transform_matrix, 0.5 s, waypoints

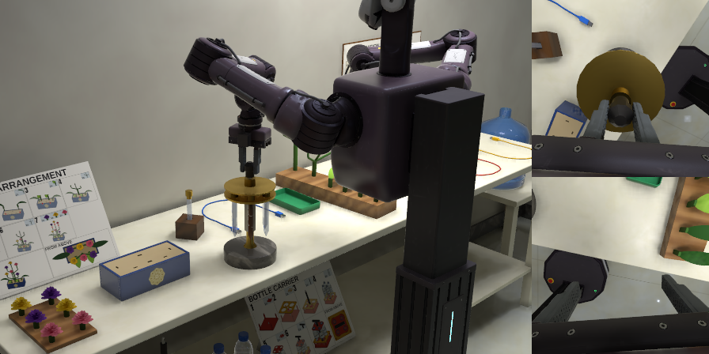R 419 -275 273, 0 0 -100, 34 -94 0, 110. L 480 88 279, 1 0 -100, -90 -43 -1, 31. Base. Camera -1034 1297 967, 72 -60 -35, -64 -77 0
right matrix: 0.939 0.343 -0.002 0.419 0.343 -0.939 0.001 -0.275 -0.001 -0.001 -1.000 0.273; gripper: 0.110
left matrix: 0.429 -0.903 0.005 0.480 -0.903 -0.429 0.004 0.088 -0.002 -0.006 -1.000 0.279; gripper: 0.031
base: 0.000 0.000 0.000

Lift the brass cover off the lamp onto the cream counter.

right matrix: 0.940 0.342 -0.002 0.419 0.342 -0.940 0.000 -0.275 -0.002 -0.001 -1.000 0.273
left matrix: 0.999 -0.048 -0.006 0.480 -0.048 -0.999 0.005 0.088 -0.007 -0.005 -1.000 0.281; gripper: 0.021
